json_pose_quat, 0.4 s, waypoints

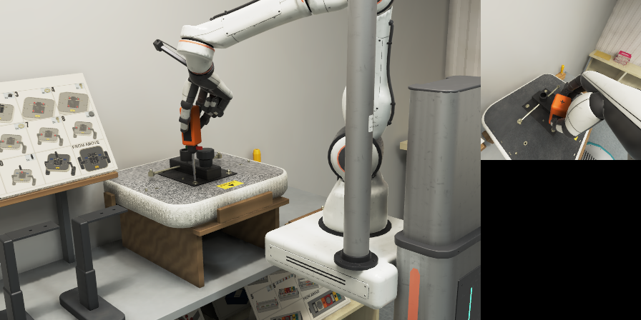R 538 111 429, 37 13 -92, 33 -94 0, 35, tips 21 37 177, 34 93 178, 8 94 177, -14 61 79, -31 60 72. Base. Camera -692 1026 748, 72 -64 -27, -67 -74 -3
{"arm": {"position": [0.538, 0.111, 0.429], "rotation": [0.032, -0.966, -0.165, -0.199], "gripper": 0.035, "thumb": [0.021, 0.037, 0.177], "index": [0.034, 0.093, 0.178], "middle": [0.008, 0.094, 0.177], "ring": [-0.014, 0.061, 0.079], "little": [-0.031, 0.060, 0.072]}, "base": [0.000, 0.000, 0.000]}

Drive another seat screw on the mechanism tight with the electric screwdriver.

{"arm": {"position": [0.537, 0.111, 0.426], "rotation": [0.032, -0.965, -0.164, -0.200], "gripper": 0.020, "thumb": [0.025, 0.078, 0.163], "index": [0.031, 0.072, 0.171], "middle": [0.008, 0.075, 0.170]}}
